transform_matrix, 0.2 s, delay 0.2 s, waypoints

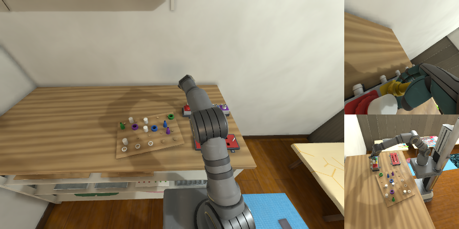R 597 -15 67, -1 1 -100, 41 -91 -1, 27, tips 13 18 104, 21 57 105, 6 58 105. Base. Camera 21 157 583, 70 -2 -72, -3 -100 0
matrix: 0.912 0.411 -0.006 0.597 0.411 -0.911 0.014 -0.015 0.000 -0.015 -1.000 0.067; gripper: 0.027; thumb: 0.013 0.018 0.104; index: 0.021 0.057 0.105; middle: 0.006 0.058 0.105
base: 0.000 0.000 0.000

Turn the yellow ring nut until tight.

matrix: 1.000 -0.006 0.001 0.597 -0.006 -1.000 0.002 -0.015 0.001 -0.002 -1.000 0.067; thumb: 0.014 0.017 0.104; index: 0.021 0.059 0.105; middle: 0.006 0.059 0.105
